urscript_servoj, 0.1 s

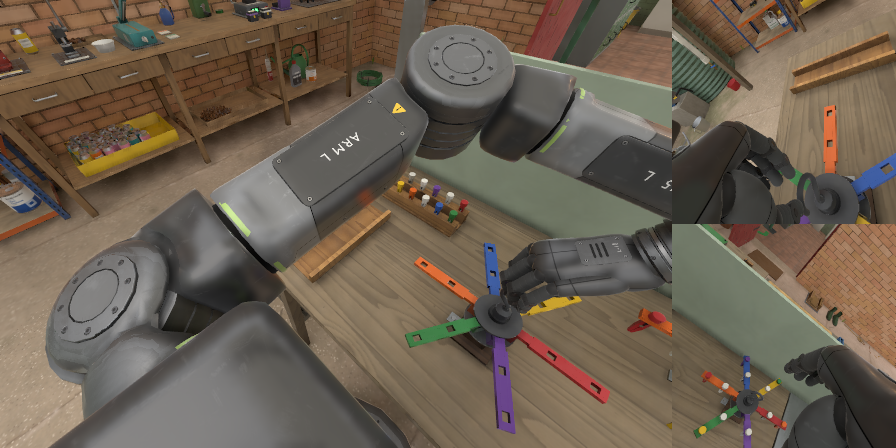R joints 118 53 -61 98 -94 112 -138, 416 -287 509, 0 0 -100, 100 0 0, 96, tips 15 -12 123, 21 106 124, 4 106 125, -13 107 122, -28 104 102. L joints 107 -5 -105 74 -62 115 14, 393 -10 216, 0 0 -100, 47 -88 0, 21, tips 15 -29 124, 21 -64 125, 4 -65 125, -13 -65 122, -27 -67 110. Torso joints 320. Base. Head 45 48. Camera 59 53 588, 45 47 -75, 71 -71 -2
servoj([2.0612, 0.9264, -1.0566, 1.7103, -1.6348, 1.9526, -2.4000]) # right
rq_move(0) # right
set_thumb([0.015, -0.012, 0.123]) # right
set_index([0.021, 0.106, 0.124]) # right
set_middle([0.004, 0.106, 0.125]) # right
set_ring([-0.013, 0.107, 0.122]) # right
set_little([-0.028, 0.104, 0.102]) # right
servoj([1.8634, -0.0841, -1.8328, 1.2874, -1.0768, 2.0097, 0.2453]) # left
rq_move(199) # left
set_thumb([0.015, -0.029, 0.124]) # left
set_index([0.021, -0.064, 0.125]) # left
set_middle([0.004, -0.065, 0.125]) # left
set_ring([-0.013, -0.065, 0.122]) # left
set_little([-0.027, -0.067, 0.110]) # left
set_torso([0.320])
set_base([0.000, 0.000, 0.0000])
set_head([0.7859, 0.8387])

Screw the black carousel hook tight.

servoj([2.0598, 0.9264, -1.0572, 1.7114, -1.6350, 1.9512, -2.3987]) # right
servoj([1.7883, -0.0406, -1.7919, 1.1771, -0.9365, 1.9766, 0.6239]) # left
set_thumb([0.014, -0.030, 0.125]) # left
set_base([0.000, 0.000, -0.0002])
set_head([0.7839, 0.8381])
